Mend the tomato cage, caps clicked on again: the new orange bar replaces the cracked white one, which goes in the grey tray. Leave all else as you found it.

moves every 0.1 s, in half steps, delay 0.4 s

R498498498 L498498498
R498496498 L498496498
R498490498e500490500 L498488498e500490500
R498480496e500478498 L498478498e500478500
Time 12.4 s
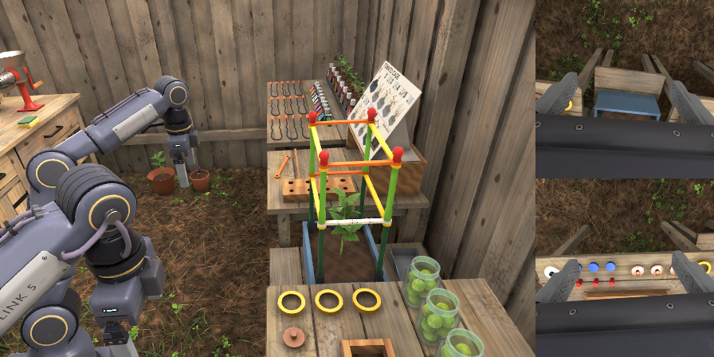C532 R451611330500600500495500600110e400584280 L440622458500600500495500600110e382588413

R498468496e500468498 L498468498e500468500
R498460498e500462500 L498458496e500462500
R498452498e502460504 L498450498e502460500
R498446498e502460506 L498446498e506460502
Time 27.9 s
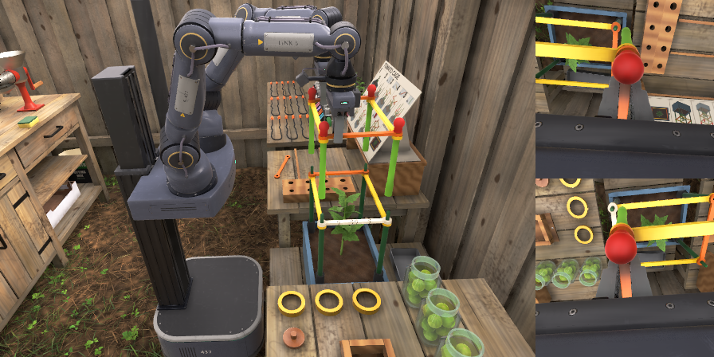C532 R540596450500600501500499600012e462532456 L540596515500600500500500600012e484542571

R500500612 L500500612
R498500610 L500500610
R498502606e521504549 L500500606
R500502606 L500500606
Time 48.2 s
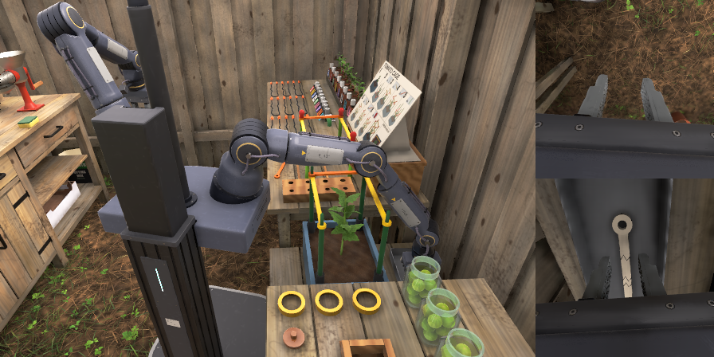C532 R617743460503600503400503505032e567625473 L373629577500600500403500526040e358529512

R498412498
R498406500
R498408500
R498412498
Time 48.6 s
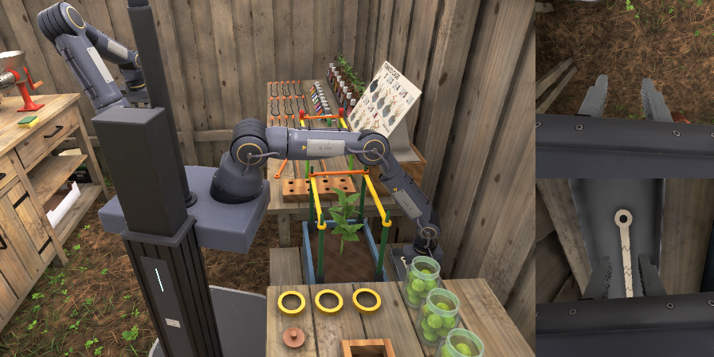C532 R617733460504600503400503505032e568616474 L373629577500600500403500526040e358529512

R498416500
R498434500
R498454498
R498476498
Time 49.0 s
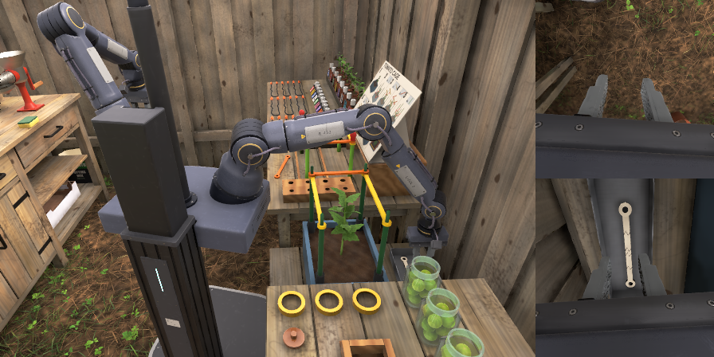C532 R617713460504600503400504505032e567598476 L373629577500600500403500526040e358529512

R500490500
hold
hold
hold
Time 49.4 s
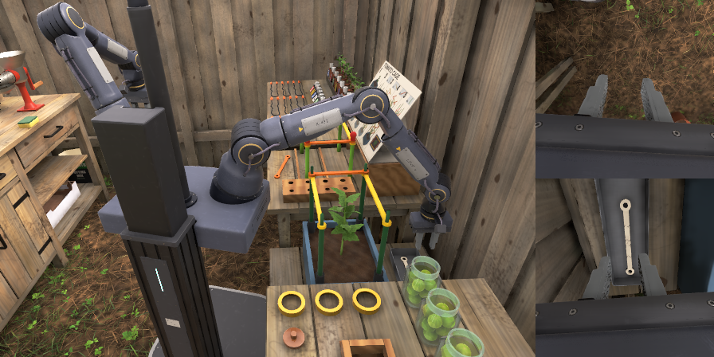C532 R617701459504600503400503505032e565585476 L373629577500600500403500526040e358530512

R498484500
R496464500
R496436504498498500500
R494414506e477440517
R494398506500498502500e471434518
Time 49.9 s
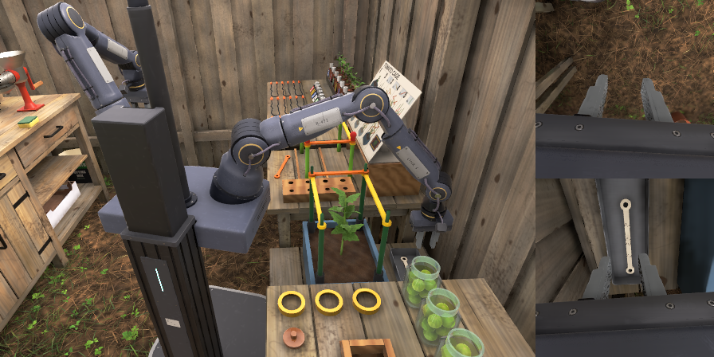C532 R617700460503600503400503505032e565585477 L373629577500600500403500526040e358529512

R492394506500496502500
R492396506498496502500
R494394506498498502500
R494392506498498502500
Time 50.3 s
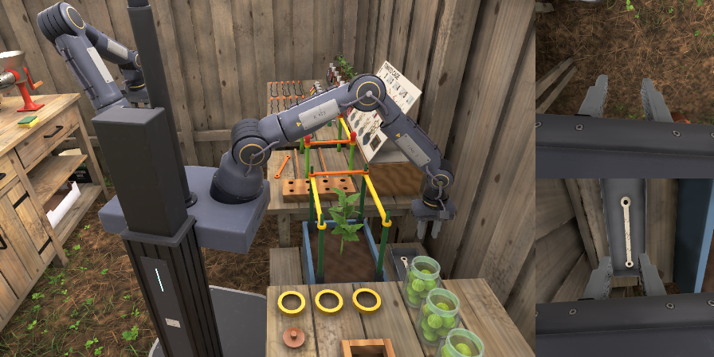C532 R617688461503600502400503504032e561575479 L373629577500600500403500526040e358529512

R492392508
R485396515500498502500
R473404526500498504500
R458424542
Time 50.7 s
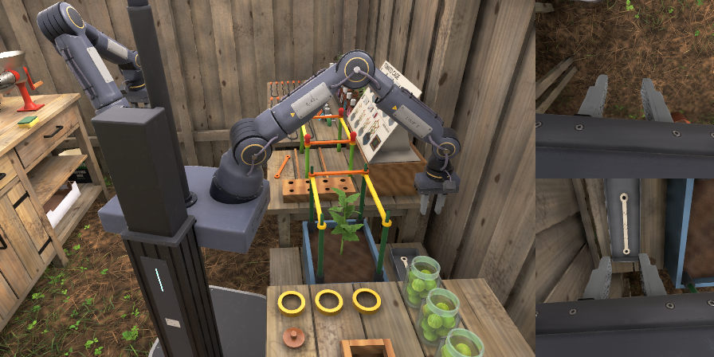C532 R616665462502600501400502502032e554561481 L373629577500600500403500526040e358529512

R443440557
R432464568498498500500
R426484572
R426492576
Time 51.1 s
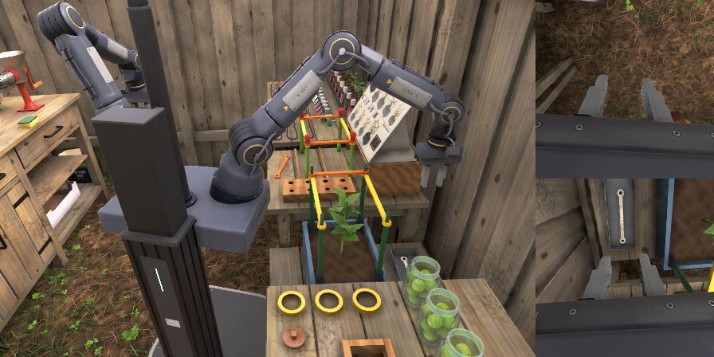C532 R613643466500600501400500501032e544549481 L373629577500600500403500526040e358529512

R428494572
R426496574
R424496574502502502500
R424496574
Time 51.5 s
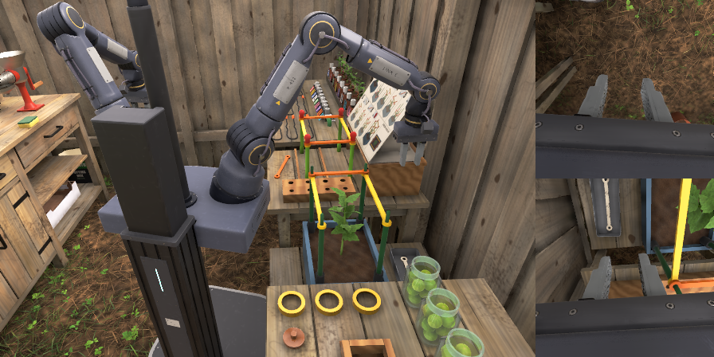C532 R599634481501600500400501500032e530538481 L373629577500600500403500526040e358529512

R426498572500504500508
R428498574500504500500
R424500574500506502500
R426502572500508502500
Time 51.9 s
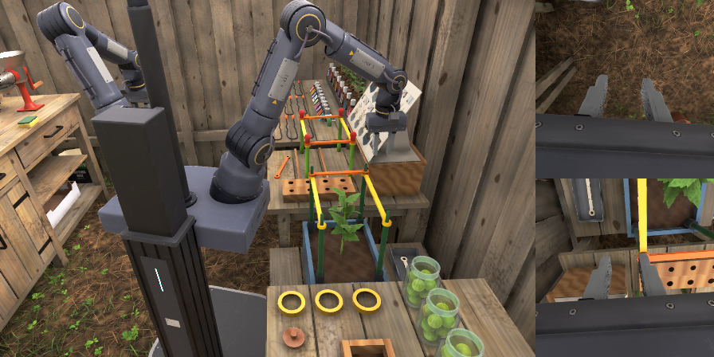C532 R582633497500600500400500500032e520532477 L373629577500600500403500526040e358529512

R426502574500508500500
R426502574502508500500
R426504574502510500500
R426504572500510502500
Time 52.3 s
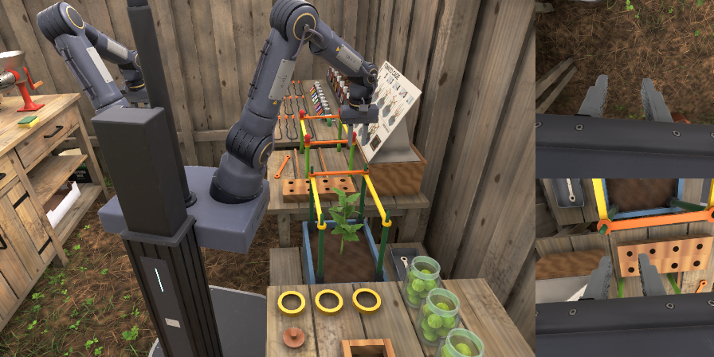C532 R566633514500600500400500503036e516530474 L373629577500600500403500526040e358529512

R424504574500510502500
R426504574500510500500
R426504574502510500500
R428504572502512500500
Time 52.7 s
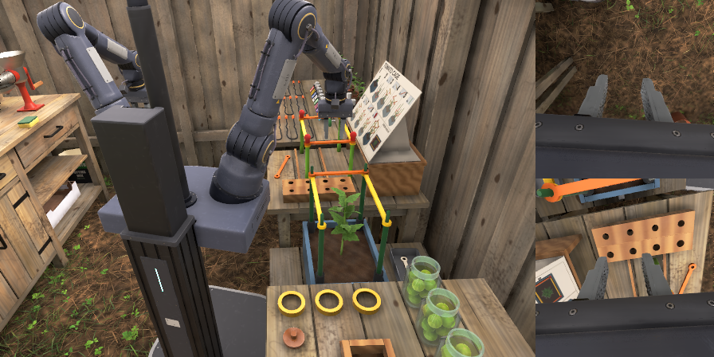C532 R550634530500600500400500510040e515530477 L373629577500600500403500526040e358529512

R426504572500512500500e483506561
R428506570500510502500e478506563
R428508572502510502500e478510563
R432518572502510500500
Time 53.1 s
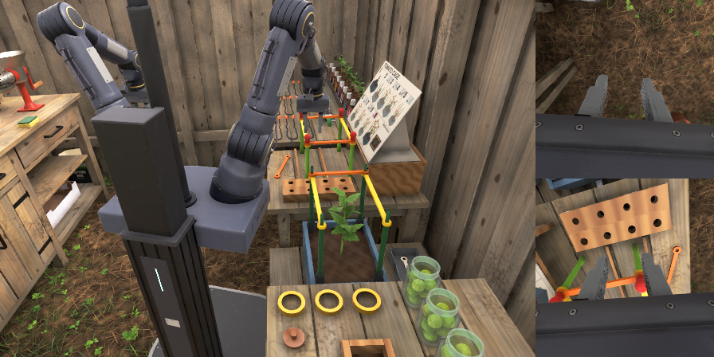C532 R534635547500600500401500517040e515531486 L373629577500600500403500526040e358529512

R434534572500508500500
R444556563500506500500
R459572554502506500500
R476584541
